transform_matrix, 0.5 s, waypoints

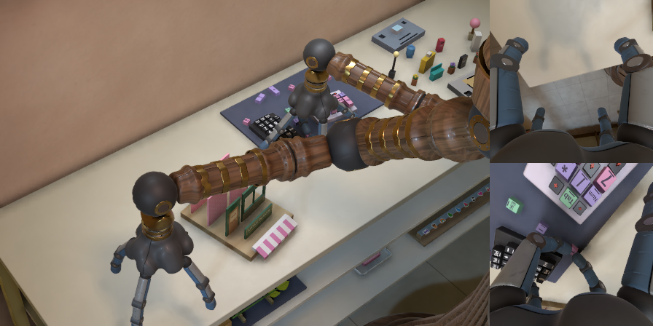R 539 -337 19, 0 0 -100, -74 67 0, 8, tips 0 -13 164, 146 0 158, 0 15 165, -141 0 162. L 630 358 157, 0 0 -100, 0 -100 0, 195, tips 0 110 179, 110 0 179, 0 -110 179, -110 0 179. Base. Camera 151 1156 1469, 25 -65 -72, -92 -39 3
right matrix: -0.669 -0.743 0.000 0.539 -0.743 0.669 -0.001 -0.337 0.000 -0.001 -1.000 0.019; gripper: 0.008; thumb: 0.000 -0.013 0.164; index: 0.146 0.000 0.158; middle: 0.000 0.015 0.165; ring: -0.141 0.000 0.162
left matrix: 1.000 0.000 -0.002 0.630 0.000 -1.000 0.002 0.358 -0.002 -0.002 -1.000 0.157; gripper: 0.195; thumb: 0.000 0.110 0.179; index: 0.110 0.000 0.179; middle: 0.000 -0.110 0.179; ring: -0.110 0.000 0.179
base: 0.000 0.000 0.000

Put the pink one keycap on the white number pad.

right matrix: -0.669 -0.743 -0.001 0.539 -0.743 0.669 0.000 -0.337 0.001 0.001 -1.000 0.037; gripper: 0.005; thumb: 0.000 -0.012 0.163; index: 0.144 0.000 0.160; middle: 0.000 0.013 0.162; ring: -0.142 0.000 0.162
left matrix: 1.000 0.000 -0.001 0.630 0.000 -1.000 0.001 0.358 -0.001 -0.001 -1.000 0.157
